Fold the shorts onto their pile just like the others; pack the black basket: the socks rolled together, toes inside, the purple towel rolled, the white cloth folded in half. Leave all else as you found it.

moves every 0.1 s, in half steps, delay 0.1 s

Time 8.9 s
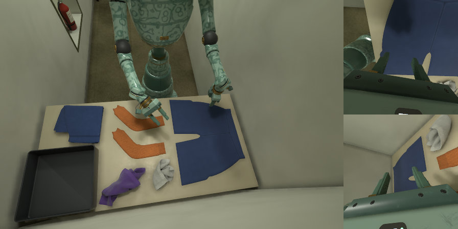C565 R506729341563555446423555467060e447689438 L591748390500600500493500400060e577682460

R409570518480448586500e476488486
R416552515488458570500e481490490
R432534512494470552500e485492491
R454520507498480535500e492492494
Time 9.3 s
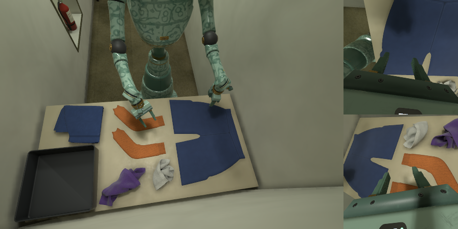C565 R490740343545577455421510439060e443688437 L591748390500600500493500400060e577682460

R477510503500490518500
R493502501
hold
hold
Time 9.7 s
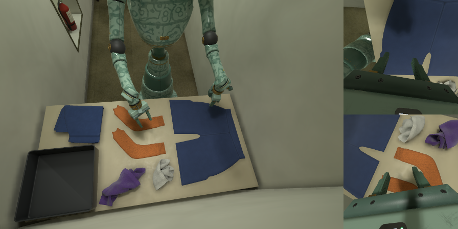C565 R485742344538582457425500434060e442687436 L591748390500600500493500400060e577682460

hold
R501498502
hold
R501498502
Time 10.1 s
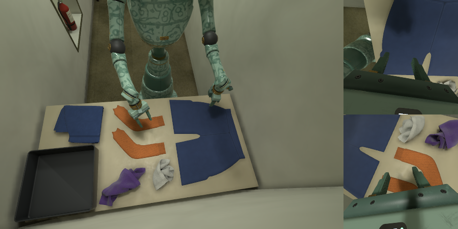C565 R485742344538582457425500434060e442687436 L591748390500600500493500400060e577682460

hold
hold
hold
hold
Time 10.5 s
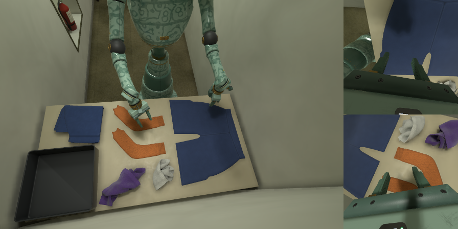C565 R486742344538582457425500434060e442687436 L591748390500600500493500400060e577682460

R500496503e496508501 Le500510503
Re494516502 Le500518503
Re493520501 Le498526504
R499498498e493524498 L500496500e497530503
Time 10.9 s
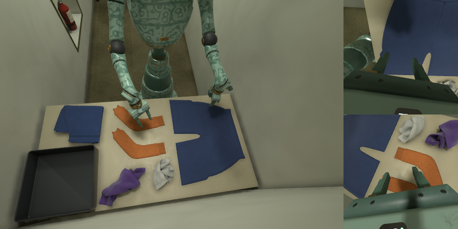C565 R486742344538582457425500434060e441688436 L591748390500600500493500400060e577684460

Re493528498 Le496534501
R500498500e492532499 Le496536501
Re492534499 Le494540499
Re492536496 Le493542498
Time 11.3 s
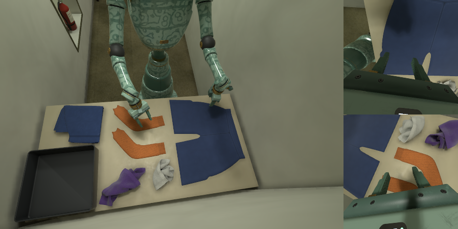C565 R486742344538582457425500434060e439694436 L591748390500600500493500400060e577691461

Re491538495 L501498502e491544495
Re492540494 Le489544493
Re494540492 Le488544492
Re494538492 Le487542490
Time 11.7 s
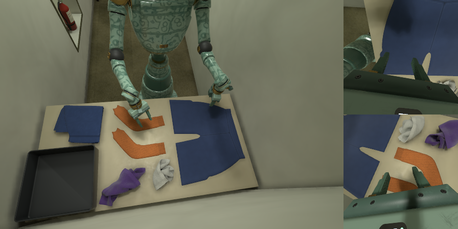C565 R485742344538582457425500434060e437705435 L591748390500600500493500400060e574703459

Re495536491 Le485538489
R500498500e495536491 Le483536488
Re495534488 L500500503e481536487
Re495534488 Le480534485
